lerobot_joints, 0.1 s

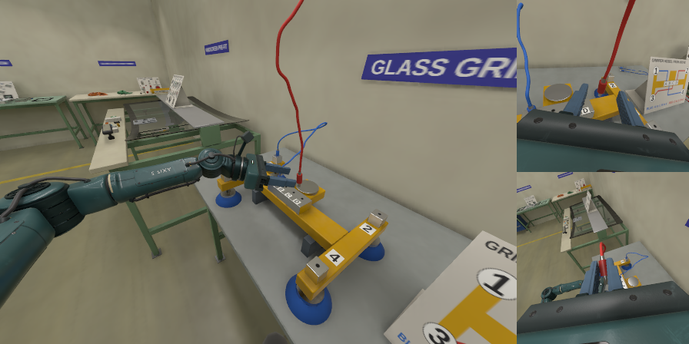R joints 153 26 -79 60 -72 87 22, 410 -106 767, 78 45 -44, 50 -87 0, 15. L joints 81 36 -83 94 -42 28 -59, 523 -42 264, 16 -96 -24, -99 -17 -1, 53. Torso joints 374. Base. Camera 119 7 524, 85 7 -52, 8 -100 0
{"right_j1.pos": 153.3, "right_j2.pos": 25.9, "right_j3.pos": -78.8, "right_j4.pos": 60.3, "right_j5.pos": -72.4, "right_j6.pos": 86.6, "right_j7.pos": 21.7, "right_grip.pos": 13, "left_j1.pos": 80.7, "left_j2.pos": 36.4, "left_j3.pos": -83.4, "left_j4.pos": 93.6, "left_j5.pos": -41.7, "left_j6.pos": 28.2, "left_j7.pos": -58.7, "left_grip.pos": 48, "t1.pos": 373.6, "forward.pos": 0.0, "left.pos": 0.0, "turn_left.pos": 0.0}

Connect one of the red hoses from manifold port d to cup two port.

{"right_j1.pos": 153.3, "right_j2.pos": 25.9, "right_j3.pos": -78.7, "right_j4.pos": 60.4, "right_j5.pos": -72.5, "right_j6.pos": 86.5, "right_j7.pos": 21.7, "right_grip.pos": 1, "left_j1.pos": 81.1, "left_j2.pos": 34.9, "left_j3.pos": -83.8, "left_j4.pos": 92.7, "left_j5.pos": -42.1, "left_j6.pos": 27.4, "left_j7.pos": -58.1, "left_grip.pos": 47, "t1.pos": 373.6, "forward.pos": 0.2, "left.pos": 0.0, "turn_left.pos": 0.0}
